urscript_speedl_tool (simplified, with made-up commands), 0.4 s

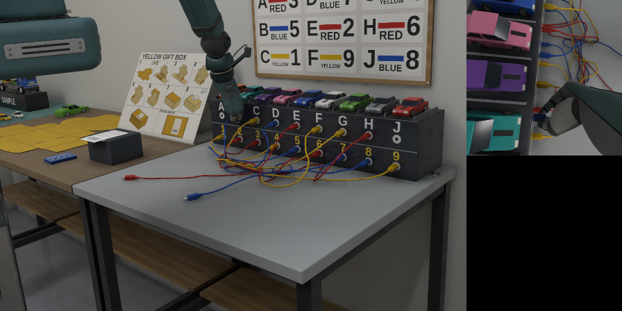R -15 304 1431, -1 66 75, 21 74 -64, 0, tips 10 41 123, 16 60 126, 7 45 63. Base. Camera 407, -2 28 96, 100 7 0

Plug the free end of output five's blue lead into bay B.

speedl(in_tool([-0.008, 0.007, -0.004, 0.00, 0.00, 0.00]), a=5)
rq_move(255)
set_thumb([0.000, -0.010, 0.006])
set_index([-0.004, 0.013, 0.010])
set_middle([0.000, 0.000, 0.000])
set_base([0.000, 0.000, 0.000])
